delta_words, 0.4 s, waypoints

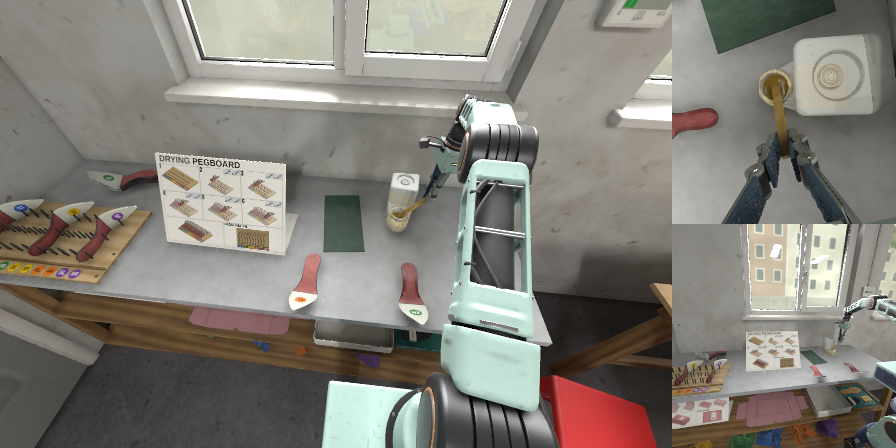R 303 610 657, -15 99 -5, 2 5 100, 13. Base. Head 6 49. Camera 763, 0 75 66, 100 0 0

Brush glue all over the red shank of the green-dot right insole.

R right 0 close 3 B500500500 E499500
